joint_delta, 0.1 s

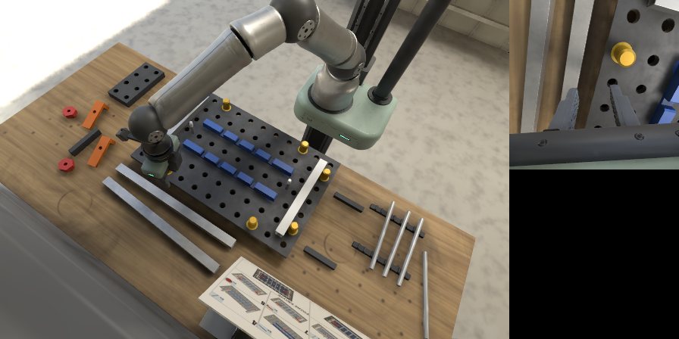R joints 18 44 -6 73 5 63 48, 622 -238 103, 0 0 -100, -96 -29 0, 39. Torso joints 520. Base. Camera 838 110 807, -45 -21 -87, -52 85 7

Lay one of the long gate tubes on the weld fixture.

R472525480459517518601500 B500500500
